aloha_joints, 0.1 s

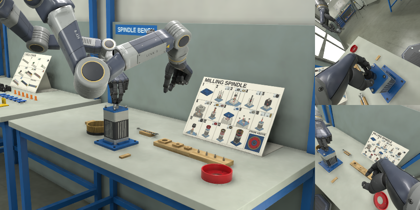R joints 78 41 -57 88 69 -83 -20, 465 -349 1152, -9 33 -94, 97 26 0, 9, tips 15 30 124, 15 65 126, 6 43 74, -10 40 66, -21 39 60. L joints 14 57 -73 51 92 -72 -82, 507 0 1053, 0 0 -100, 31 95 0, 31, tips 15 -22 125, 24 -67 126, 6 -69 126, -10 -42 56, -22 -42 51. Torso joints 843. Base. Camera -478 -1222 1382, 70 68 -22, 70 -71 1
[0.243, 0.998, -1.280, 0.889, 1.598, -1.264, -1.428, 0.32, 0.015, -0.022, 0.125, 0.024, -0.067, 0.126, 0.006, -0.069, 0.126, -0.010, -0.042, 0.056, -0.022, -0.042, 0.051, 1.363, 0.711, -1.000, 1.532, 1.199, -1.450, -0.351, 0.10, 0.015, 0.030, 0.124, 0.015, 0.065, 0.126, 0.006, 0.043, 0.074, -0.010, 0.040, 0.066, -0.021, 0.039, 0.060, 0.843, 0.000, 0.000, 0.000]

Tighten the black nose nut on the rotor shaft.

[0.360, 0.929, -1.315, 1.077, 1.453, -1.105, -1.078, 0.40, 0.015, -0.019, 0.125, 0.024, -0.072, 0.126, 0.007, -0.074, 0.126, -0.010, -0.041, 0.060, -0.022, -0.040, 0.055, 1.363, 0.710, -1.000, 1.531, 1.199, -1.449, -0.352, 0.10, 0.016, 0.030, 0.124, 0.015, 0.065, 0.126, 0.006, 0.044, 0.073, -0.010, 0.040, 0.066, -0.021, 0.039, 0.059, 0.843, 0.000, 0.000, 0.000]
